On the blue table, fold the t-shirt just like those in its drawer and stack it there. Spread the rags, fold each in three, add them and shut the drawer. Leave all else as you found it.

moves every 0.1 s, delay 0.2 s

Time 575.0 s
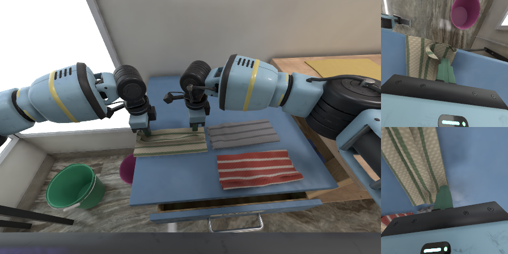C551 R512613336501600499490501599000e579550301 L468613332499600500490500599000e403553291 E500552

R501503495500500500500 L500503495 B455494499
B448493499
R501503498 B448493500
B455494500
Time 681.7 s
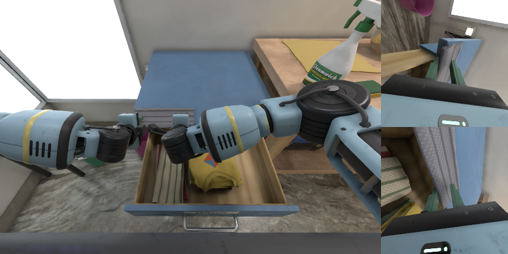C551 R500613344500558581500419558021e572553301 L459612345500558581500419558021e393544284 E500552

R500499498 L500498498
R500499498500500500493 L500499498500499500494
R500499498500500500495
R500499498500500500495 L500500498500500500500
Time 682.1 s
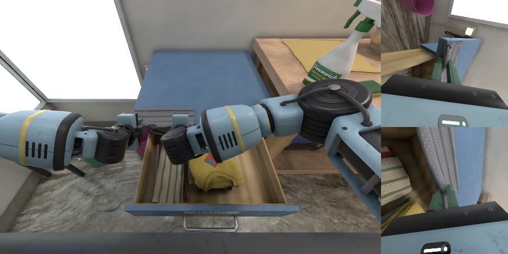C551 R500612343500558581500419558006e572552301 L459611344500558581500419558006e392544284 E500552

R500500498
L500500498
hold
hold
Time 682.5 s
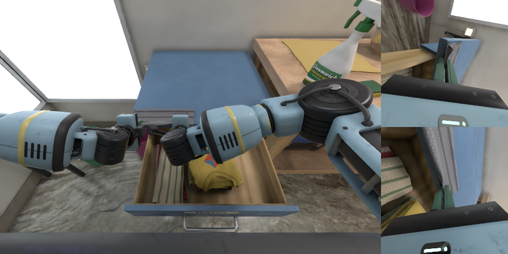C551 R500612342500558581500419558003e572552301 L459611344500558581500419558005e392544284 E500552

hold
R500496500498500500500 L499496500498500500500
R500492501496500500500 L500492500496500500500
R500487502494500500500 L500487500494500500500
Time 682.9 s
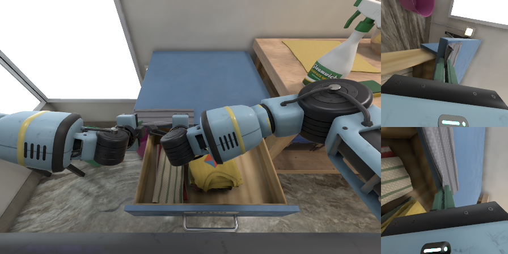C551 R500611342500559581500419559003e572552301 L459610343500559581500419559005e392543284 E500552

R501485503492500500500 L500485500492500500500
R501484504490500500500 L499484501490500500500
R500484503489500500500 L500484502489500500500e501476499
R500484504488500500500 L500484503488500500500
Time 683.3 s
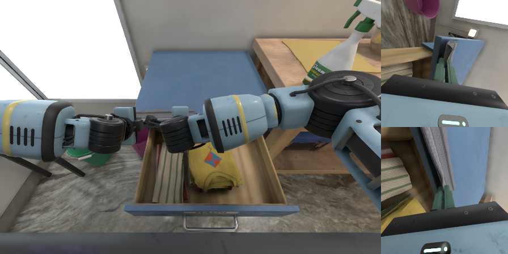C551 R500605344500568574500426568003e574547302 L459605343500568573500427568005e391537283 E500552

R500484504487500500500 L500484504487500500500
R500485503487500500500 L500484504487500500500
R500485502486500500500 L500484502486500500500
R500485501485500500500 L500485501485500500500
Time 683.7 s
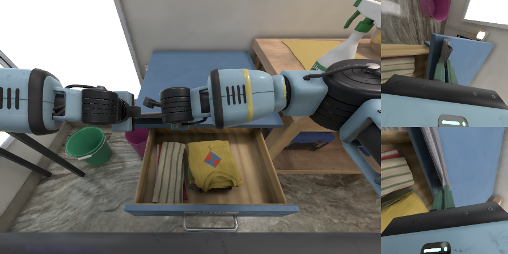C551 R500598345500580560500440580003e575542302 L458598345500580560500440580005e392528283 E500552

R500485500485500500500 L500485501485500500500
R500488499488500500500 L500488500488500500500
R500492499491500500500 L501492499491500500500
R500496500 L500496499495500500500
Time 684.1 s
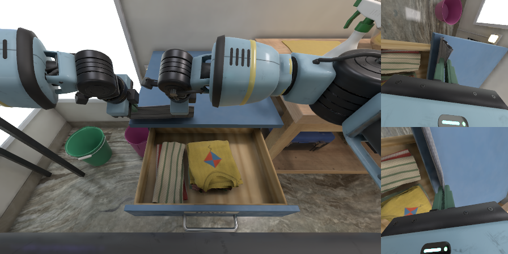C551 R500593345500591542500458591003e574539302 L459592345500591542500458591005e395522283 E500552

hold
R500500500 L500500500
hold
hold
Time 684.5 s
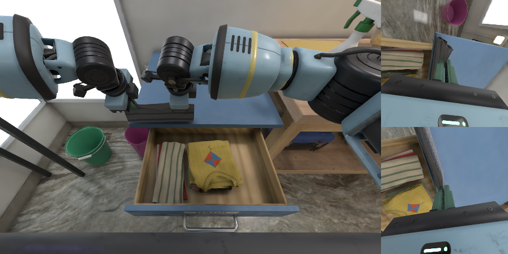C551 R500591345500592539500461592003e574539302 L459591345500592538500462592005e396522284 E500552

hold
hold
hold
hold
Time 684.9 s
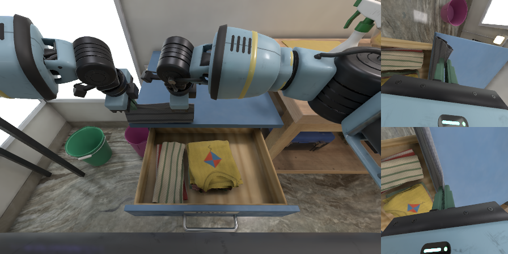C551 R500591345500592539500461592003e574539302 L459591345500592538500462592005e396522284 E500552

hold
hold
R500499497498497500500 L500499492499497500500e499495498
R500497493497493500500 L500498484498493499500e499493497
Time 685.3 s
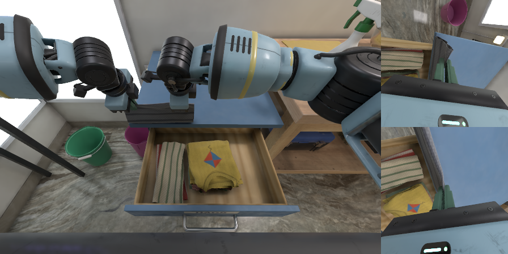C551 R500591345500592539500461592003e574539302 L459591345500592538500462592005e396522284 E500552

R500496490496489499500 L500496476496489499500
R499496489496487499500 L500496471495487500500
R498497491495486500500 L502496471495486500500
R497498494495486499500 L503498473495486499500
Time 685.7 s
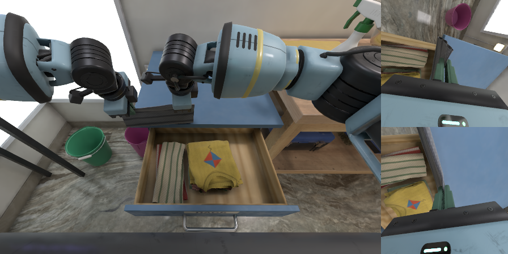C551 R500590342496594534486466593003e576538302 L459589335495594534486466593005e395519282 E500552

R497500497497486499500 L505499476496486499500
R495500497498485499500 L505500477497485499500e506494502
R495500498498485499500 L505500477498485499500e507493502
R494500498498485499500 L506500478498486499500
